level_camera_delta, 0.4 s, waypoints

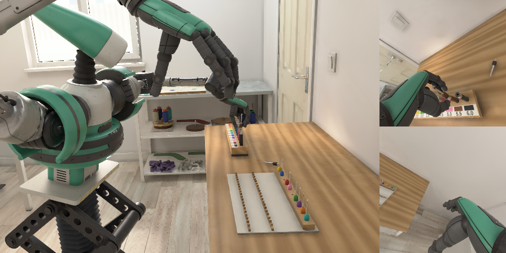R -1 88 507, 0 100 0, 97 0 -23, 96, tips 15 -12 123, 21 106 124, 4 106 125, -13 107 122, -28 104 102. L 191 399 1366, 2 100 5, -95 4 -31, 22, tips 15 -29 124, 24 -65 125, 6 -65 125, -10 -41 65, -22 -40 59. Base. Camera 522, -1 28 96, 100 5 0

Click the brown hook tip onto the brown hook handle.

R500500500 L499494500497500497499t500501500i500499500m500501500r500501501l501501501 B500500500
